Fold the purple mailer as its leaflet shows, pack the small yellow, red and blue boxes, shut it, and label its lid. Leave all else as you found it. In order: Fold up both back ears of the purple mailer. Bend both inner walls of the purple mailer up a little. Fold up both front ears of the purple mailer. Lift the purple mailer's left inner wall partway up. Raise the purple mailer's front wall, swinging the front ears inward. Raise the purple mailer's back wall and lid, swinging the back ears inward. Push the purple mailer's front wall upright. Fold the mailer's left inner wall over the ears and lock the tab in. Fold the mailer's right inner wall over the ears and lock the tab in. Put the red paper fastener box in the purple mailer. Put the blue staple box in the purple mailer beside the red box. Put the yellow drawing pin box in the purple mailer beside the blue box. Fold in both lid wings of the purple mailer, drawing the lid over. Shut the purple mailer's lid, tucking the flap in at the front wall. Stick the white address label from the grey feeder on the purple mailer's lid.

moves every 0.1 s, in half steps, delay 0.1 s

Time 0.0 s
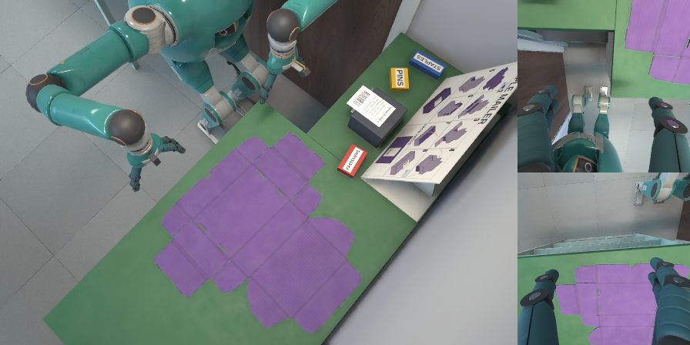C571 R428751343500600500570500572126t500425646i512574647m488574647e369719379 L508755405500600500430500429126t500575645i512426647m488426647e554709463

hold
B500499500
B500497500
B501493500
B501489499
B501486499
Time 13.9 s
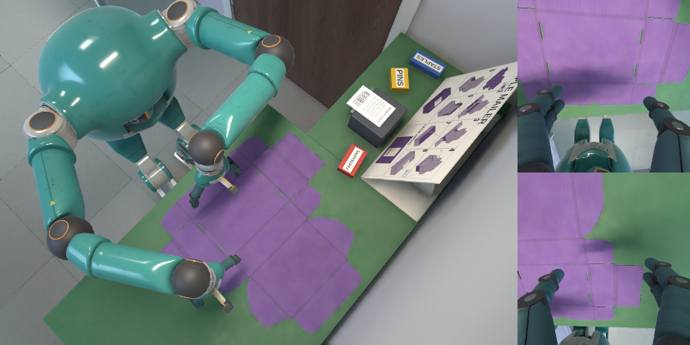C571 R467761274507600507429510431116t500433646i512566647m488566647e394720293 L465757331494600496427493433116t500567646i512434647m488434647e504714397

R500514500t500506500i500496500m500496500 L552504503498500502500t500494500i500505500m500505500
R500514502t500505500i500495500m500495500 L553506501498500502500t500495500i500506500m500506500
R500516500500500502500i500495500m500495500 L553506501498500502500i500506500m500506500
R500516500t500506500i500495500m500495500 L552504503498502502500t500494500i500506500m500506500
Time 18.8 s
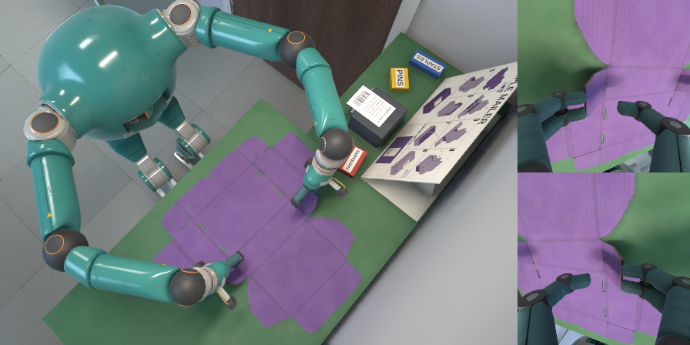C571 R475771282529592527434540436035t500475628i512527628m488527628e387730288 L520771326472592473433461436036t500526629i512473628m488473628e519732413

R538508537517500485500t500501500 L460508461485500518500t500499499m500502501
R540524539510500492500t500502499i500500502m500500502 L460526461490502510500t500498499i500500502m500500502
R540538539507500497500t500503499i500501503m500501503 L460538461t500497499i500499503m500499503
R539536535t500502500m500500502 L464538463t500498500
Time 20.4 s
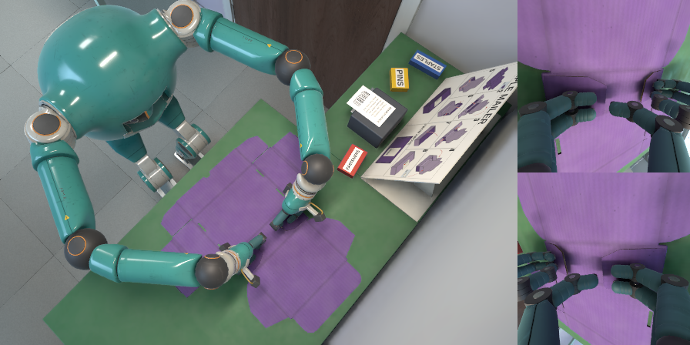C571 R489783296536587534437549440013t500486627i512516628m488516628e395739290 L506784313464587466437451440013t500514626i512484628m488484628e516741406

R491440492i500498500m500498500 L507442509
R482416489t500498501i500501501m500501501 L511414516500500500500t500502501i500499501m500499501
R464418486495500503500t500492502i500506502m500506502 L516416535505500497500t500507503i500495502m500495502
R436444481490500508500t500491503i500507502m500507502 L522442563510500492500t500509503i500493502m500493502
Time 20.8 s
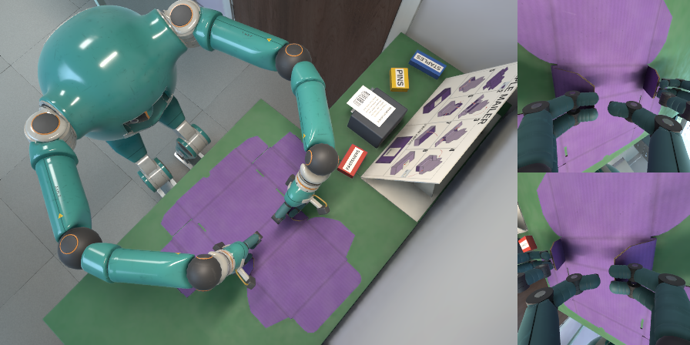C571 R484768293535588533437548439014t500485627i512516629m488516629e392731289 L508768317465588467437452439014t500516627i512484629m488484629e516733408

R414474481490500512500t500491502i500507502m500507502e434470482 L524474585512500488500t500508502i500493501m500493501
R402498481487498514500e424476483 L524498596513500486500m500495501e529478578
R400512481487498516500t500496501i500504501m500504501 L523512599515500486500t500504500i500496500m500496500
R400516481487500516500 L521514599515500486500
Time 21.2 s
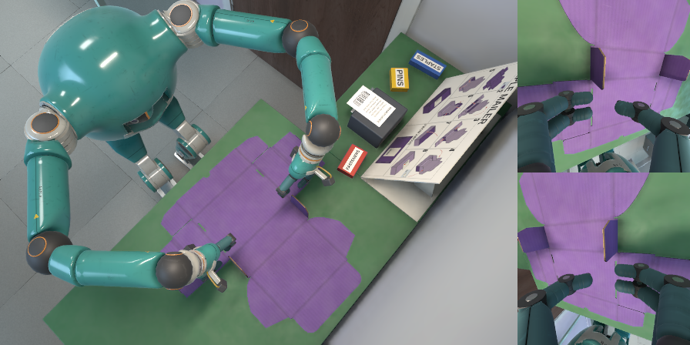C571 R464766289526593525433536435029t500476629i512522631m488522630e376726286 L514766337475593475432465435029t500524629i512478630m488477630e522728425

R402520481487500516500t500497500i500503500m500503500 L522520597515500486500t500503500i500497500m500497500
R402522481485500516500 L524520597515500484500
R410532480485500516500t500497500i500503500m500503500 L525530590517500485500t500503500i500497500m500497500
R423550476485500518500i500503500 L527552576517500485500i500497500
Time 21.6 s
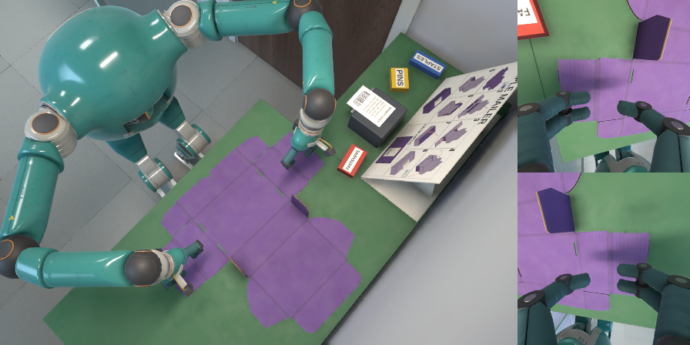C571 R442771284516598514430521432035t500473629i512525631m488525631e360726284 L519771359486598486429480432035t500526629i512475630m488475630e524728441

R446560474487500516500t500498500m500503500 L527562553515502486500t500503500m500498500
R469552480492500511500t500498500m500502500 L521554532512502490500
R486536487495500507500 L514534515507500495500i500499500m500499500
R495518493 L505516505
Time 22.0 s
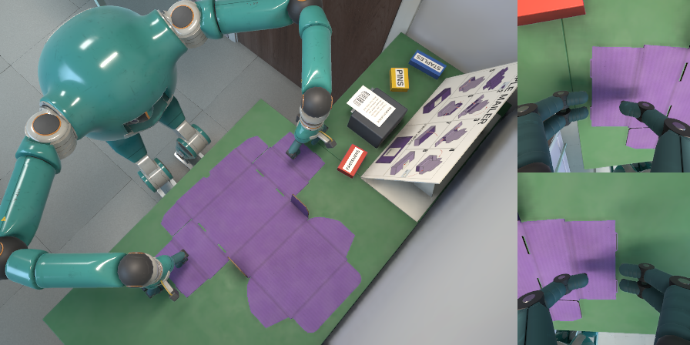C571 R434782280507600507428509431039t500471629i512527631m488528631e355728284 L524782367493600494428491431039t500529629i512472630m488473630e525730445

R498506498 L502504500
R500500500
L500500500
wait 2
R502516502e500500500 L500518500
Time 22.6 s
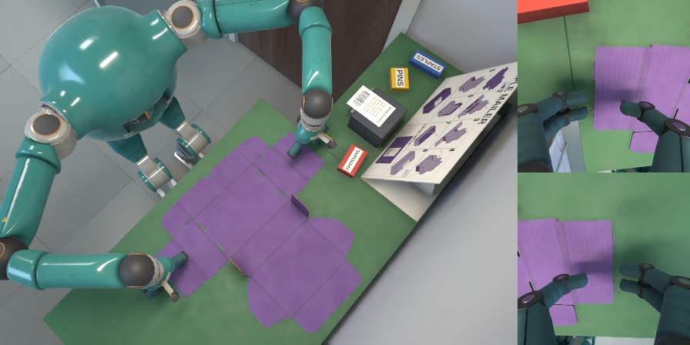C571 R434783279506600506428509431040t500471629i512527631m488528631e355728284 L524783367493600494428491431040t500529629i512472630m488472630e525731445

R501530504500498500500e504504499 L498534498
R503530505e502508498 L498534498502500498500
R504522503e504506499 L497522495
R505512505 L493510495
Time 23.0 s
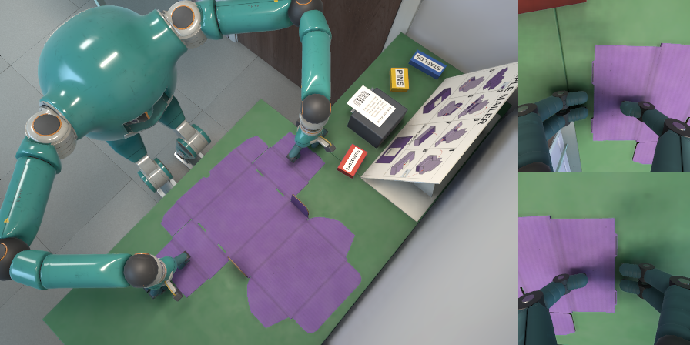C571 R434788280506600506429509430040t500471629i512527630m488528630e356730284 L524789367494600495428492431040t500529629i512472630m488472630e525733445

R508504510 L489506492
R508504510i500501500 L492506490
R509502508 L493504493500502502500i500500501m500499501
R507496505 L495500495497502504500
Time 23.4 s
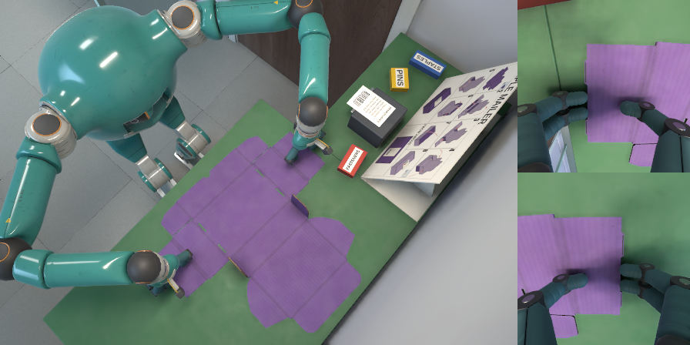C571 R435788282506600506429509430040t500471629i512528630m488528630e357730284 L522789365495600495428493431040t500529629i512472630m488472630e525733443

R506490503503500496500 L495492495
R506480503505500495500 L495482495495500505500i500501501m500501501
R505472505507500493500i500498500m500498500 L493472493492500509500e498488510
R508464510510500490500i500497500m500497500 L492464490490500510500e498486512
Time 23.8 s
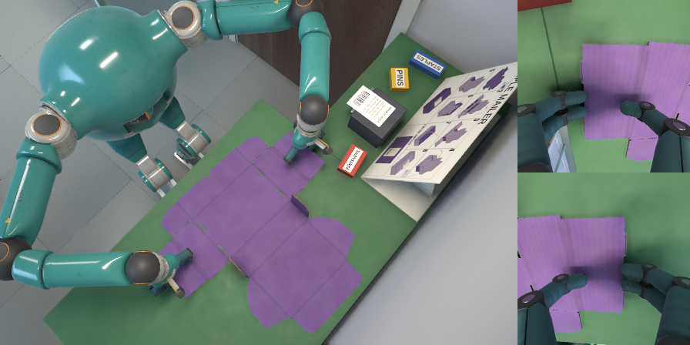C571 R436785282509599509429513431043t500471629i512531631m488531631e356729284 L521785364491599492428488432043t500530629i512469632m488469632e525732444

R514460513513500486500m500496499 L488460488488500512500i500504499m500504499e498490510
R517462517515500484500i500494499m500494499 L483460483485500516500e499492508
R521462520517498483500i500493498m500493498 L479462480483500517500i500507498m500507498e499494506
R524466524517498483500i500492498m500491498 L476466476482500519500i500509498m500509498
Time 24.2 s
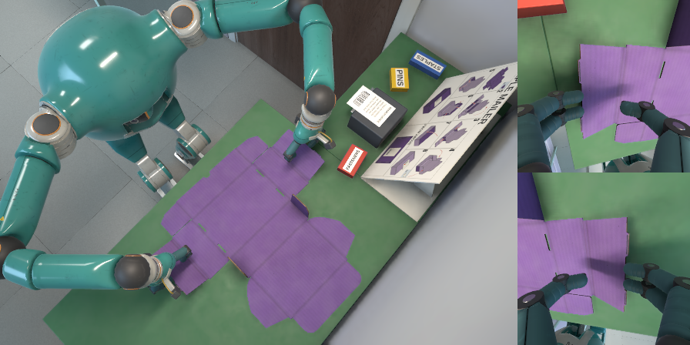C571 R439776285519596518431526433045t500471629i512533632m488533632e354727284 L519777362481597482430474433046t500529629i512466632m488466632e525730447

R526476525517500483500i500491497m500490497 L474474475482502519500i500510497m500510497
R523486522515500486500i500491498 L476486476485502516500i500510498m500510498
R513494517512498490500i500494500m500493500 L480494484490500510500i500508499m500508499
R496488513m500497501 L484488501m500504501
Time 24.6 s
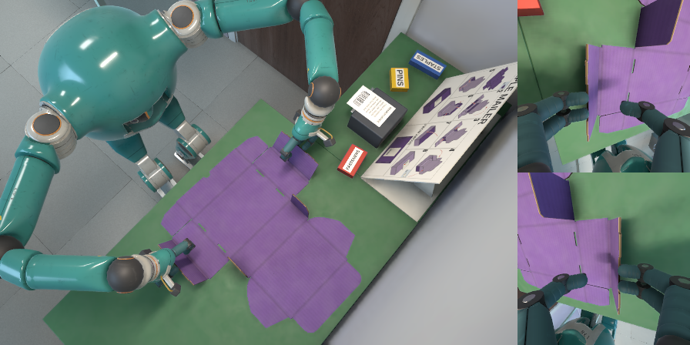C571 R443771289528592527434539436036t500471629i512524628m488524628e353728284 L515771359472592473433461436036t500529629i512476628m488476628e525730448

R479478519500500500500i500500502m500499502 L482480521500500502500i500501502m500501502
R463480540493502505500i500503502m500503502 L461480540505500495500i500498502m500498502
R455494563490500512500i500504501m500505501 L437494548510502488500i500495501m500495501
R456510576487500516500i500504501e484480507 L427508546515500484500i500495501
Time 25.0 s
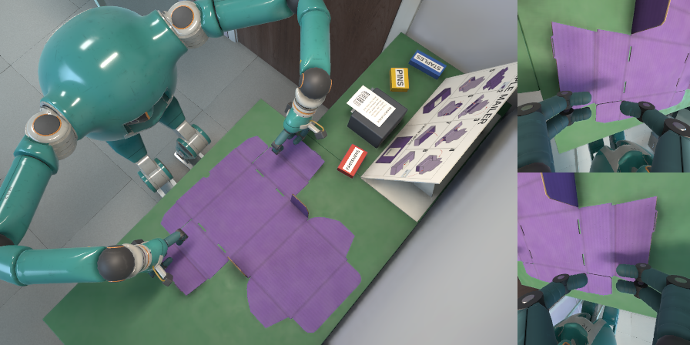C571 R435768297524594524433534434037t500471629i512525630m488525630e347725286 L506768366476594477431466435037t500529629i512476630m488476630e524727453

R462522577485500518500i500503500 L426520540517500485500
R472540566483500517500 L436540530517500483500
R485556552483500517500 L448558517517500483500
R497554530487500514500 L471554505514500488500
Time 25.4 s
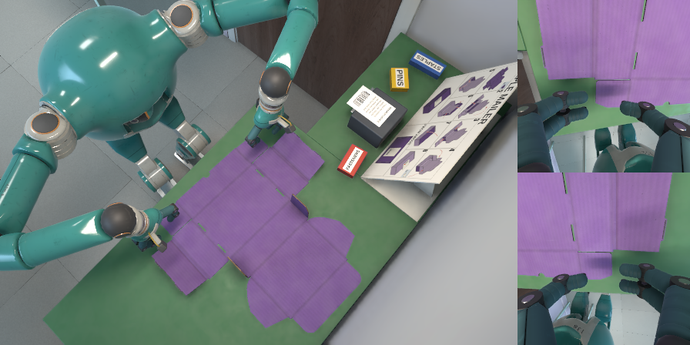C571 R429776311512599511429516431040t500471629i512528631m488528630e350724285 L493777373489599489428484432040t500529629i512472631m488472630e524727450

R504542513492500511500 L488542498510500492500
R504522503 L496522497
R502508500 L498508500
hold
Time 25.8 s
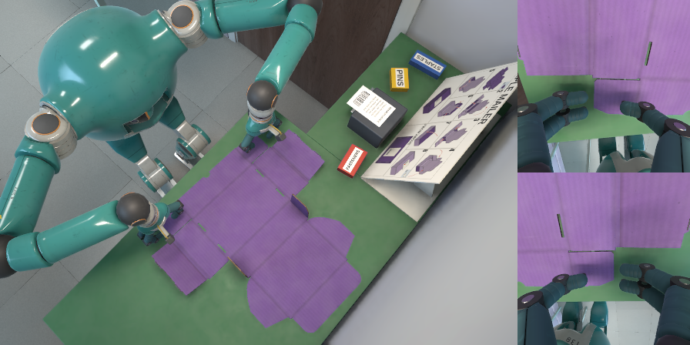C571 R429782313507599507428510431040t500471629i512528631m488528630e354726285 L491783373493599493428490431040t500529629i512472631m488472630e524728446

L500500500502500500500
R500500500
L500500498
R500502500 L500502498
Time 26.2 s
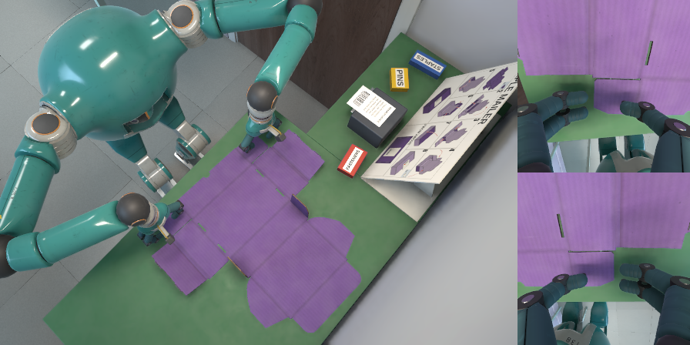C571 R429782313507599507428510431040t500471629i512528631m488528630e354726285 L491783373493600494428490431040t500529629i512472631m488472630e524729446

R500518502 L500516498498502500500
R500532502 L500532498e502508502
R502532502 L498532500e500506498
R503522505 L496522497
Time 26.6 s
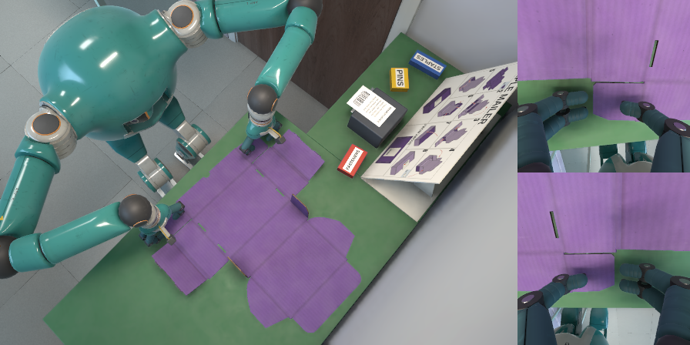C571 R429787313507599507429510431040t500471629i512528631m488528630e354728284 L491788373493600493427490432040t500529629i512472631m488472630e525730446

R505512507 L493510495
R509504508 L492504490
R511502508502500500500 L492504490500502502500
R509502508m500501501 L493502493m500499501
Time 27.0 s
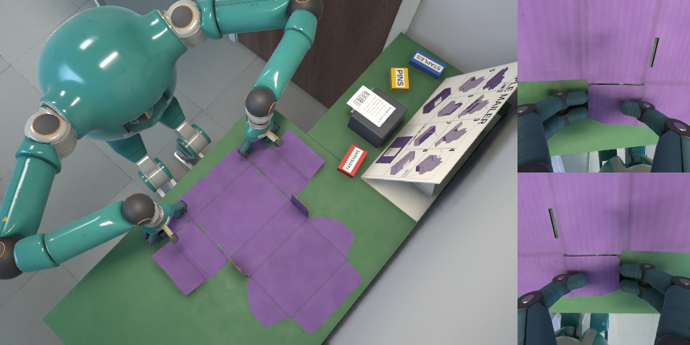C571 R431788314507600507428510431040t500471629i512528630m488528630e356728284 L490788371493600493427490432040t500529629i512472630m488472630e525730444

R505494505i500500501 L495496495
R503486505m500499501e502488502 L495488495
R505474505503500496500 L495474495497500504500i500502500m500502500
R507464507505500493500t500501500i500499499m500499499 L493464493493500507500t500499500i500501499m500501499
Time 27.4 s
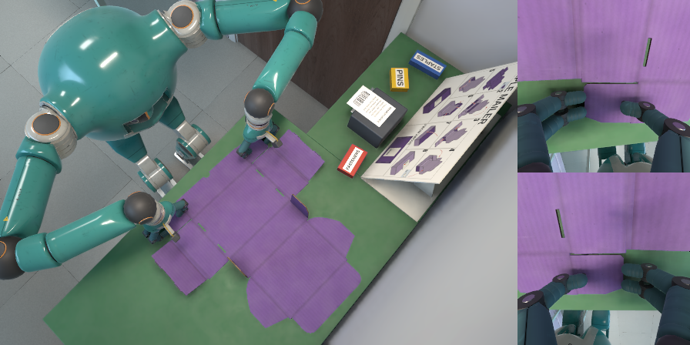C571 R431785315508599508428511431043t500471629i512531632m488531632e357726284 L489786370491599493427489432043t500530629i512469631m488470631e525729443

R510456510512500488500t500505499i500495498m500495498 L490456490488500512500t500496499i500504498m500504498
R516454513518500481500t500510496i500490496m500490496 L486454485482500519500i500505498m500505498
R521456520523500475500t500512495i500487495m500487495 L479456480477500525500
R528462525525500474500t500506498i500490497m500490497 L474462475475500526500
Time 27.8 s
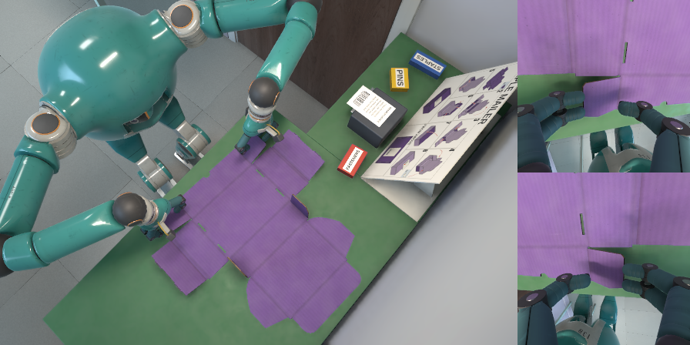C571 R434775318520596519431527434032t500479626i512528629m488528629e351725285 L486776368480596481430472434040t500526628i512469630m488469630e524728449

R533474532524498476500t500499501i500495500m500495500 L467474468475500526500
R535486532522498479500t500498502i500499502m500499502 L463486465480500523500t500499500
R537502535517500485500t500500501i500499503m500499503 L460506463485502518500m500502502
R538518537512500490500t500504499i500499502m500499502e525510494 L458522460490502512500t500498500i500500503m500500503e502512474
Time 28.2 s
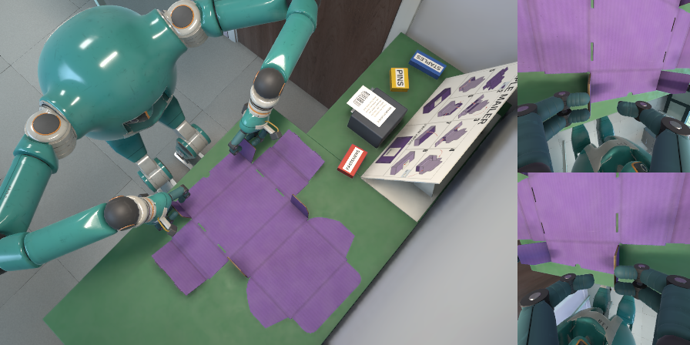C571 R440770324533589532436546438023t500479627i512520626m488520626e349726285 L480770362467589468435454439032t500525628i512476626m488476626e524729451

R538532537t500506499i500499503m500499503e539508495 L460536463t500496499i500498504m500498504
R539528533t500504500 L464532463t500498500
R531530530t500500501i500499501m500499501 L469532470t500498500
R526536525i500499501m500499501 L472536475t500499500i500502500m500502500
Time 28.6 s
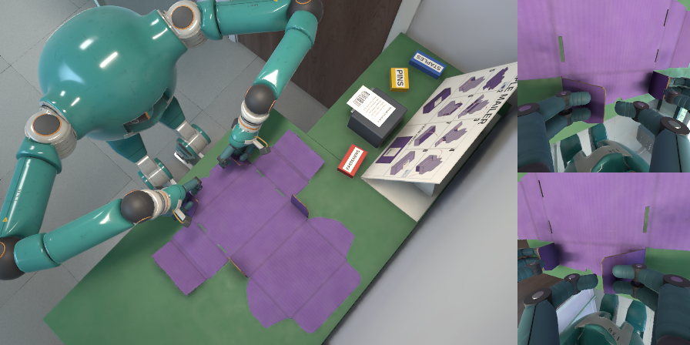C571 R449777332535587535437549440017t500484627i512518628m488518628e359729284 L471778354463587466436450441029t500523628i512476629m488476629e525732441

R518538515t500500501i500499501m500499501 L482538485t500498500m500502500
R509536508i500498500m500498500 L491536492t500498499i500503500m500502500
R501522504t500503500i500498500m500498500 L498522498t500497499m500503500
Rt500503499i500497500m500497500 Lt500497499i500502500
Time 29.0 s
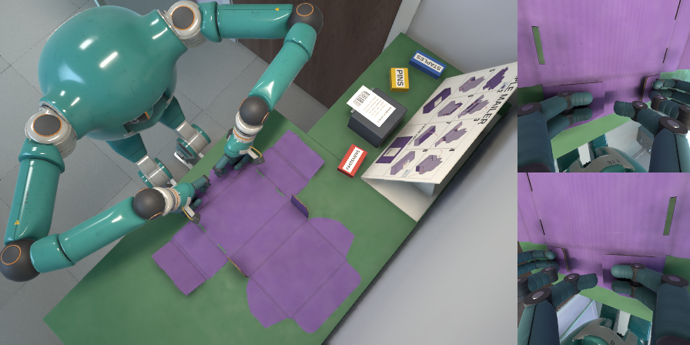C571 R452784335535587535437549440016t500484628i512517629m488517629e363732283 L469783351463587466437450441025t500521628i512479629m488479629e525735438

R500504500t500504499i500497500m500497500 Lt500496499i500502500m500502500
Rt500496502i500501502m500501502 Lt500496499i500503500m500503500
Ri500502503 Li500503500m500504500
Ri500503503m500503503 Lt500497500i500504500m500504500
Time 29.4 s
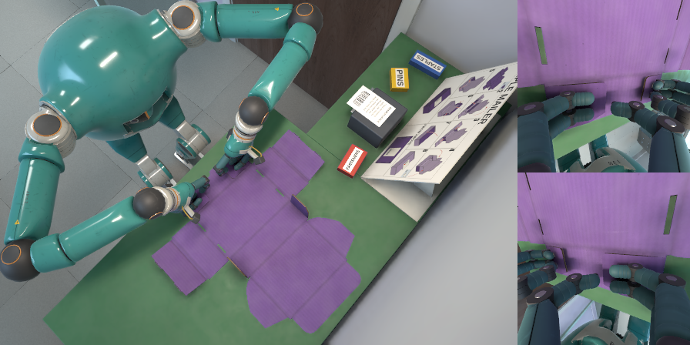C571 R452784335535587534437549440015t500484629i512515630m488515630e363732283 L469784352464587466436451441018t500516627i512481628m488481628e525735438

R500496500t500498501m500503502 L498494500t500496499i500504499m500504499
R498482498m500503502 L502470502t500496499i500505499m500504499
R495464493 L509440506i500503500m500503500
R493446493m500500499 L518416511t500502501i500500501m500500501
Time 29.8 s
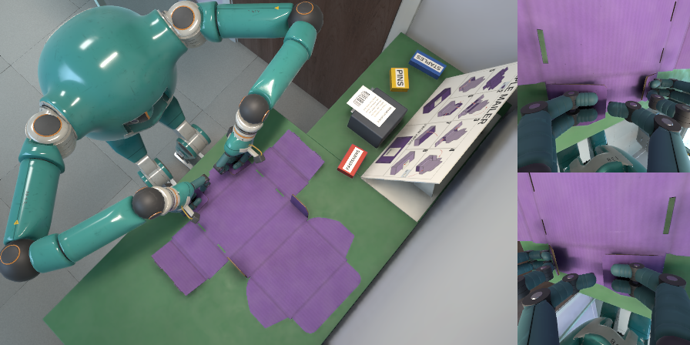C571 R451780334535587535437549440019t500482630i512517632m488518632e362730283 L470777352463587466437450441009t500512626i512486628m488486628e525733439

R495436491498500500500t500501500i500499499m500498499 L536414514502500498500t500507503i500495502m500495502
R503436484495500503500 L564436515505500497500t500509504i500494503m500494503
R518452479493500507500e527472507 L587462515505500497500t500508503i500493502m500493502
R537478472486500512500i500499500e556474508 L599486517505500495500t500505501i500496501m500496501e497490532
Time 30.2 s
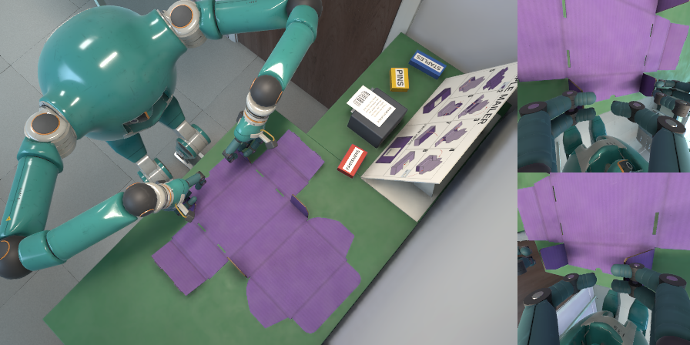C571 R452767331533589532436546438017t500482630i512517631m488516631e363725284 L483763355465588468436453440022t500520629i512481630m488481630e524728444

R550502468481502515500i500499500 L605500516505500493500t500504500i500496500m500496500
R554520469479502517500 L605502516505500493500i500498500m500498500
R552532470479500517500t500501499m500499499 L601508517507500495500t500503500i500497500m500497500
R547538476479500515500t500501500m500499500 L598518521507500493500
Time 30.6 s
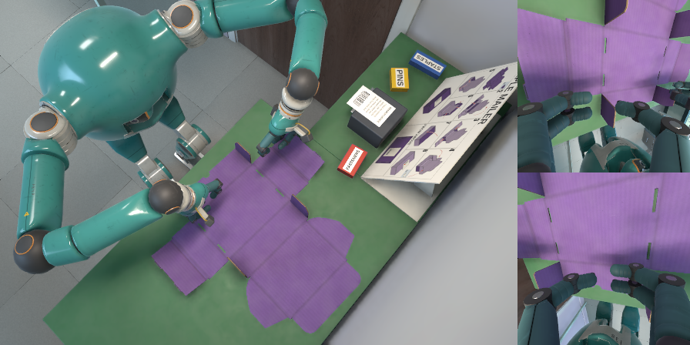C571 R462769324523595520432531434017t500483630i512516631m488516631e376723286 L503763359469590471434457438029t500524629i512478631m488478631e524727448

R540548483477502514500 L589536526505500493500t500503500i500497500m500497500
R530556489477502516500 L571558533505500493500
R521554494481502515500i500499500 L553566536505500493500
R513540496486500510500 L534552528505498495500
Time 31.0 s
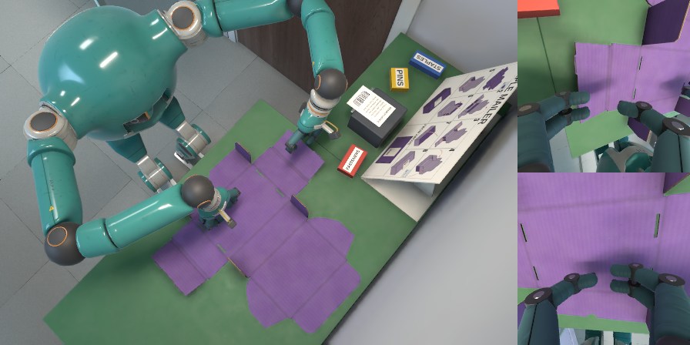C571 R470782320510599503429509431015t500483630i512516631m488515631e394725291 L522774366473593476432464437035t500526629i512475631m488475631e524731453

R508526499491500505500 L517532517503500496500
R504512501 L507516507
R500504500
hold
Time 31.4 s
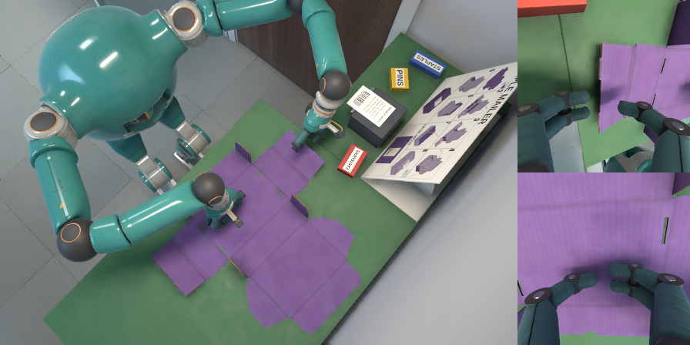C571 R471785320508600499428505430015t500483630i512515631m488515631e396726293 L524779368474594477431465436035t500527629i512474631m488474631e524733455

hold
hold
R500512500 L495526495500498500500
R498522500 L486548489e501506494
R498524498e500504500 L470540474e505508483
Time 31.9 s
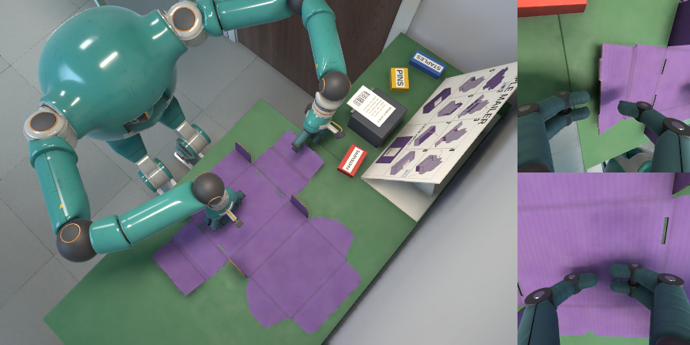C571 R470787320508600499428505430015t500483630i512515631m488515631e396727292 L523783368475594477432466436035t500527629i512474631m488474631e525734455

R498520498 L458518462e503506468
L457506458e505506462
L462502461
Rm500501503 L465502466
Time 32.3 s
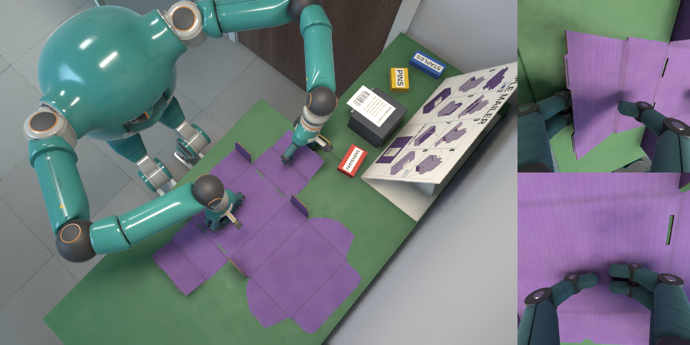C571 R470788320509600499428505430014t500484629i512515630m488514628e396726292 L516787361475594477432466436035t500527629i512474631m488474631e525735449

L471500471500500500500
Rt500501500m500502504 L479496480
R502514500500500500500i500501501 L486492485
L490482488i500504499m500505499
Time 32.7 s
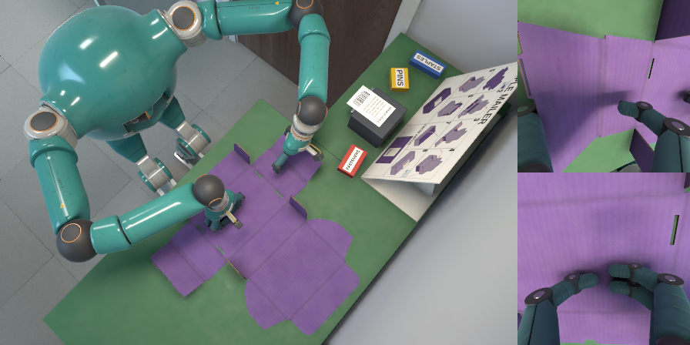C571 R470788320508600499428505430013t500484629i512515630m488514629e396726292 L510786356476594477432467435039t500527629i512471631m488470631e525735444

Rm500502505 L488470488i500506499
Rt500499500 L486462485497500504500i500507498m500507498
Rm500501505 L483460483493500505500i500508498m500508498
Rm500501505 L479458480492500501500i500507498m500507498
